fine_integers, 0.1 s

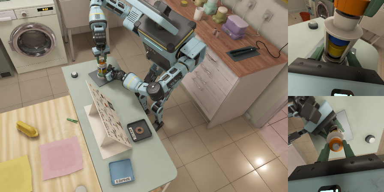R 421 -240 164, 0 0 -100, 96 -29 0, 41. L 420 -238 52, 16 -90 -40, -99 -17 -2, 67. Base. Camera 1105 722 1241, -50 -38 -78, -71 70 11
42103,-24000,16419,-25175,-18725,16,4112,41954,-23819,5190,16509,-14082,10986,6701,0,0,0

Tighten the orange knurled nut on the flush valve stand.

42106,-24001,16423,-25176,-18722,17,5612,41971,-23766,5016,16575,-14063,10914,6025,-7,20,-1
